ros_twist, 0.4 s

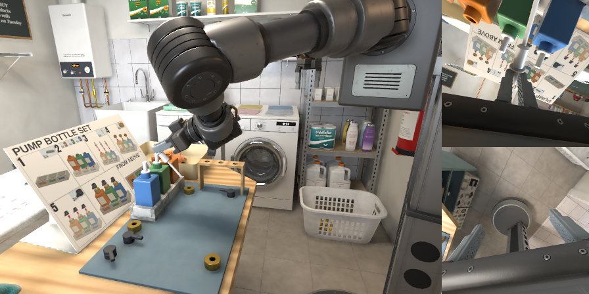R 369 -350 332, 0 0 -100, -42 -91 0, 110. L 562 387 212, 87 20 -46, -32 93 -20, 10. Base. Camera -2 883 453, 54 -78 -32, -82 -57 -1

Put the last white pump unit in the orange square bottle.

right_twist: {linear: {x: 0.000, y: 0.000, z: 0.000}, angular: {x: 0.00, y: 0.00, z: 0.00}}
right_gripper: {position: 0.110}
left_twist: {linear: {x: 0.069, y: -0.103, z: 0.071}, angular: {x: 0.35, y: -0.55, z: -0.36}}
left_gripper: {position: 0.000}
cmd_vel: {linear: {x: 0.000, y: 0.000}, angular: {z: 0.000}}
